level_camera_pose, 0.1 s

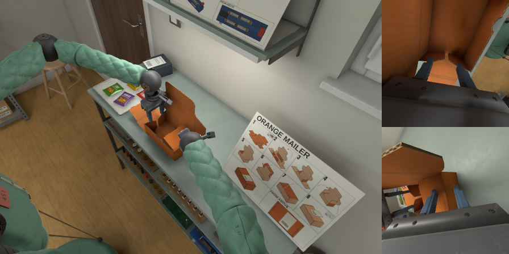R -9 865 645, -6 77 64, 57 55 -61, 40. L -163 865 794, 0 100 1, -73 1 -69, 57. Base. Camera 948, 0 77 64, 100 0 0
R498716411494577564557555439040 L459716448500600501427501431057 B500500500

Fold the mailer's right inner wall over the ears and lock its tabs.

R496720413508582557562541432040 L459718448499600500427500432058
